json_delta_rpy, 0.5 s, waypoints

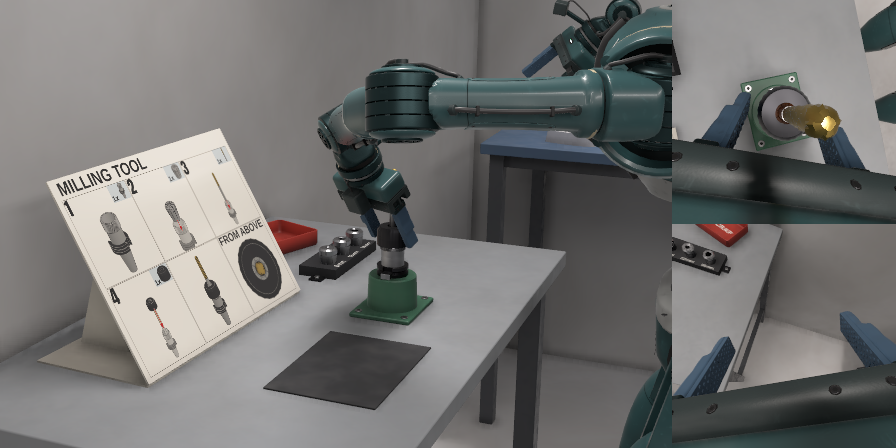R 334 -478 294, 74 3 -67, 34 -88 34, 110. L 451 24 127, -22 -44 -87, -89 46 0, 67. Base. Camera -41 1545 599, 35 -90 -28, -93 -36 0

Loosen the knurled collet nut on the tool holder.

{"right": {"position": {"x": 0.1, "y": -0.3, "z": -0.2}}, "left": {"position": {"x": -0.6, "y": -1.3, "z": 0.7}, "rotation": {"roll": 0.1, "pitch": 0.4, "yaw": -63.6}}, "base": {"forward": -0.2, "left": 0.3, "turn_left": 0.0}}
